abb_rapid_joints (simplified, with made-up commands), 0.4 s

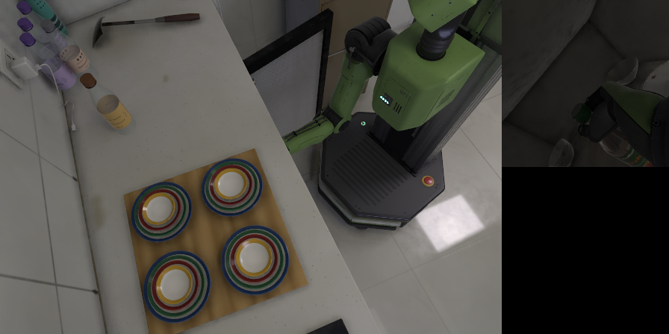R joints 8 0 105 -32 88, 636 -137 202, 79 60 -15, 60 -80 -7, 2, tips 14 33 123, 24 51 124, 6 49 123, -10 44 56. Torso joints 332. Base. Camera 711 272 1254, -17 -39 -90, -79 60 -11
MoveAbsJ [7.7,0.2,104.7,-31.6,88.4], v10, fine, tool0;
g_MoveTo 2.4;
Set_thumb [14.2,32.8,122.9];
Set_index [24.5,51.0,123.8];
Set_middle [6.4,49.2,123.0];
Set_ring [-10.3,43.8,55.8];
Set_torso [332.1];
Set_base [0.0,0.0,0.0];

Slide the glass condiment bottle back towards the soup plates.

MoveAbsJ [7.5,0.3,104.6,-31.3,88.5], v10, fine, tool0;
g_MoveTo 49.4;
Set_thumb [15.3,14.3,124.1];
Set_index [24.5,75.1,125.1];
Set_middle [5.4,83.0,122.6];
Set_ring [-10.3,41.1,63.3];
